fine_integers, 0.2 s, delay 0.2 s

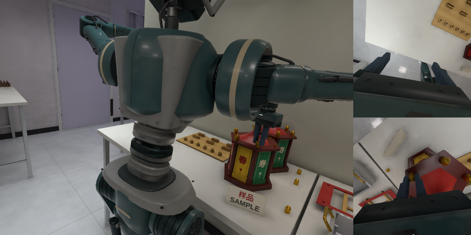R 336 -226 212, 0 0 -100, 41 91 0, 17. L 378 388 380, 1 -1 -100, 0 -100 1, 110. Base. Camera -395 -333 463, 80 54 -27, 58 -81 9
33644,-22567,21240,6511,30730,-51,1681,37846,38788,37969,31318,-6,152,11000,0,0,0

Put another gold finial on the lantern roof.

33656,-22543,20855,6510,30701,-31,2681,37872,38794,38037,31323,-2,163,11000,6,13,0
